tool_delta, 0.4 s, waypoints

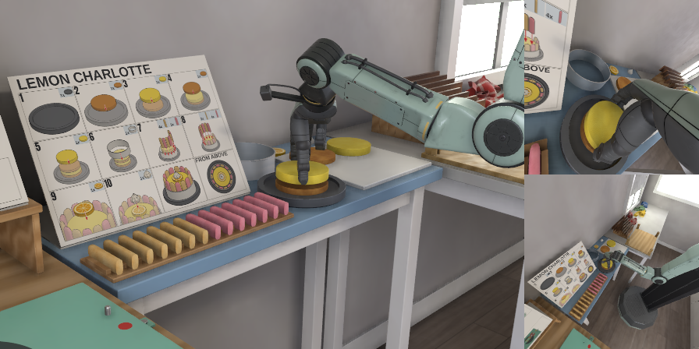R 90 428 1331, 0 100 0, 1 0 100, 101, tips 19 -2 149, 31 118 151, 8 117 150, -14 52 67. Base. Camera 486, 1 32 95, 100 -2 0

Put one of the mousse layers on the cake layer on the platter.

R501500506500500500485t500509501i499498500m500491500r500500500 B500500500
